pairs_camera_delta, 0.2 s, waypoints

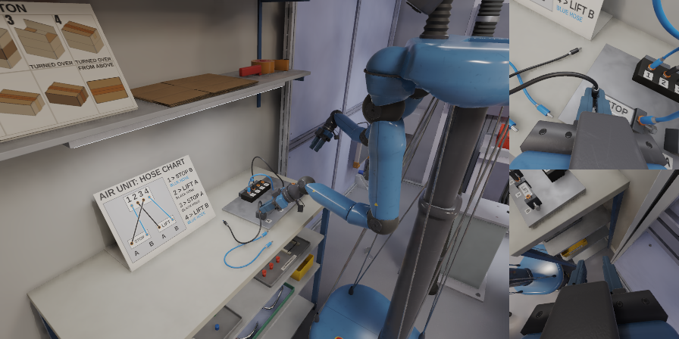R 349 -125 1776, -57 82 8, -48 -40 78, 32. L 40 169 1310, -75 47 47, 26 -43 86, 11. Base. Camera 810, 0 -89 -45

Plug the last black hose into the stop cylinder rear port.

R: position x=+0 y=+0 z=+0 | L: position x=+0 y=-1 z=-1 rotation rx=-0.1 ry=+0.1 rz=-0.4 grip=-11 | base forward=+0 left=+0 turn_left=+0.0
